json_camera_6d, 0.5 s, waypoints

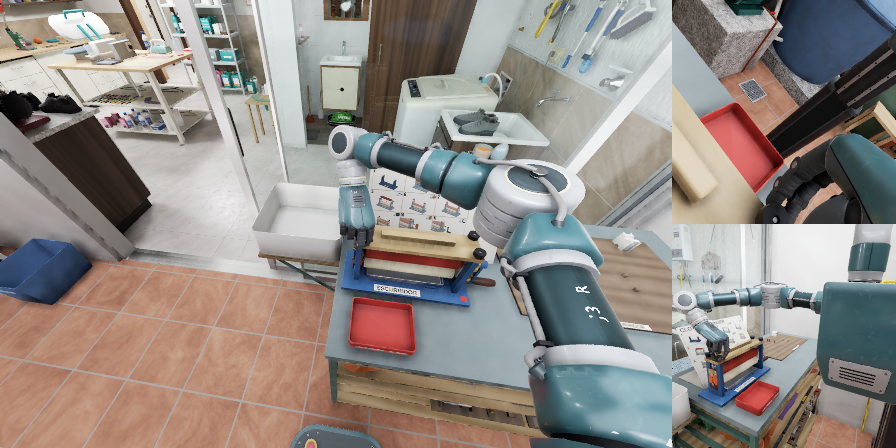R 57 36 573, -3 68 73, 17 72 -67, 15, tips 14 28 124, 23 60 126, 6 55 125, -10 43 56, -22 42 51. Base. Camera 635, 0 -69 -72
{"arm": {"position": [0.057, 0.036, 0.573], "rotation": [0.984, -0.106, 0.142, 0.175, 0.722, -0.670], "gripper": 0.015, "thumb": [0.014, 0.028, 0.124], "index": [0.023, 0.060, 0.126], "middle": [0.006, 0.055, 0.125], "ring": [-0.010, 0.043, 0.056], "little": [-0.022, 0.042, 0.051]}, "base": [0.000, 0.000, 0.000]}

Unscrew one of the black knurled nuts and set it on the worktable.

{"arm": {"position": [0.062, 0.036, 0.572], "rotation": [0.655, -0.540, 0.529, 0.755, 0.479, -0.447], "gripper": 0.000, "thumb": [0.021, 0.049, 0.117], "index": [0.021, 0.045, 0.120], "middle": [0.006, 0.046, 0.119], "ring": [-0.011, 0.042, 0.056], "little": [-0.021, 0.041, 0.051]}, "base": [0.000, 0.000, 0.000]}
